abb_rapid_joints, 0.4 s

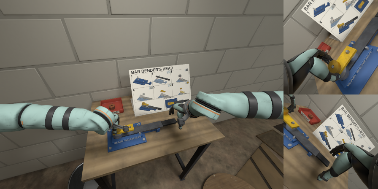R joints 97 74 -89 127 -141 68 -125, 482 -160 154, 0 0 -100, 97 25 0, 71, tips 13 -2 105, 18 81 106, 4 81 105. L joints 86 57 -84 123 73 -92 124, 481 122 92, -1 -1 -100, -100 -5 1, 40, tips 13 -13 104, 18 -66 105, 4 -65 105. Torso joints 231. Base. Camera 159 0 548, 79 -1 -61, -1 -100 0
T_ROB_R: MoveAbsJ [97.1,73.5,-89.4,126.6,-140.5,67.6,-125.5], vmax, fine, tool0;
T_ROB_R: g_MoveTo 70.7;
T_ROB_R: Set_thumb [12.9,-2.4,104.6];
T_ROB_R: Set_index [18.3,81.0,105.8];
T_ROB_R: Set_middle [3.8,80.7,105.4];
T_ROB_L: MoveAbsJ [85.9,57.2,-84.1,122.6,73.4,-92.1,123.6], vmax, fine, tool0;
T_ROB_L: g_MoveTo 39.6;
T_ROB_L: Set_thumb [13.0,-13.4,104.4];
T_ROB_L: Set_index [18.2,-66.0,105.1];
T_ROB_L: Set_middle [3.8,-65.3,105.1];
Set_torso [230.7];
Set_base [0.0,0.0,0.0];

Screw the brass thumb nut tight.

T_ROB_R: MoveAbsJ [97.1,73.6,-89.4,126.8,-140.6,67.7,-125.4], vmax, fine, tool0;
T_ROB_R: Set_thumb [12.6,-1.9,104.6];
T_ROB_R: Set_index [18.2,81.4,105.7];
T_ROB_R: Set_middle [3.9,81.6,105.3];
T_ROB_L: MoveAbsJ [92.5,48.5,-89.0,117.4,90.6,-113.2,159.1], vmax, fine, tool0;
T_ROB_L: g_MoveTo 21.3;
T_ROB_L: Set_thumb [13.6,-31.1,100.5];
T_ROB_L: Set_index [17.2,-54.1,103.1];
T_ROB_L: Set_middle [3.7,-59.3,103.4];
Set_base [-0.1,0.0,0.0];
